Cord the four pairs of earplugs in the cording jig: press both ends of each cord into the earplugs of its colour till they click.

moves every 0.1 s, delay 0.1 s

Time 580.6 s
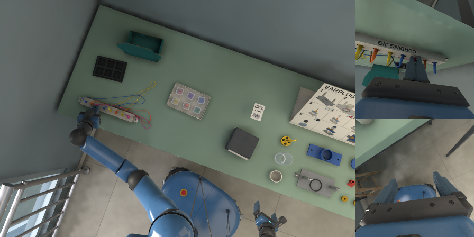C584 R611868177522587544580510441094e563819080 L404849302511575565401499517005e459822217

L500500500
hold
L500498499
L500495497
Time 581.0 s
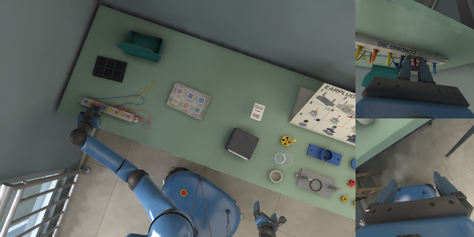C584 R611868177522587544581510441094e563819080 L404850302511575565401500517021e459822217

L499490496
L500486495500500500507
L502482491
L504480487500500500521
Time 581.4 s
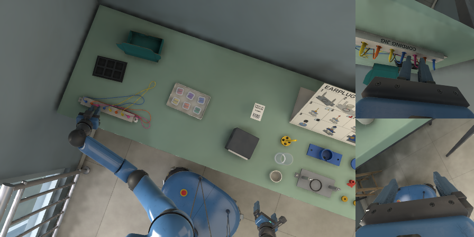C584 R611868177522587544581510441094e563819080 L404846300511575565401499517021e459822216

L508483481
L511487476500500499517
L512491475
L512495476500500500505
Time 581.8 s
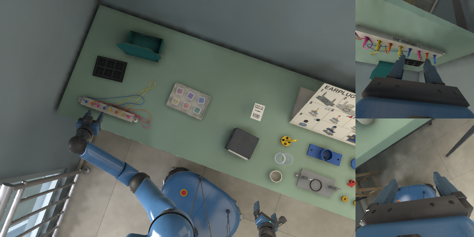C584 R611868177522587544580510441094e563819080 L407838292511575565401500517055e461825212

L509497482
L505498490
L502499496
hold
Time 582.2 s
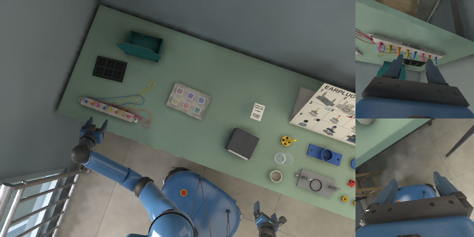C584 R611868177522587544580510441094e563819080 L411836284510575565401499517060e465827208

hold
hold
hold
hold
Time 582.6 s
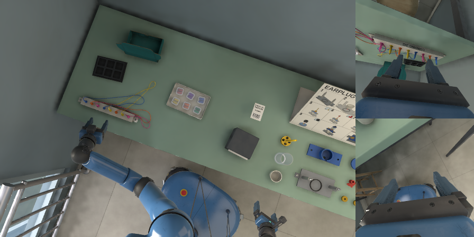C584 R611868177522587544580510441094e563819080 L411836284511575565401500517060e465827208

hold
hold
hold
hold
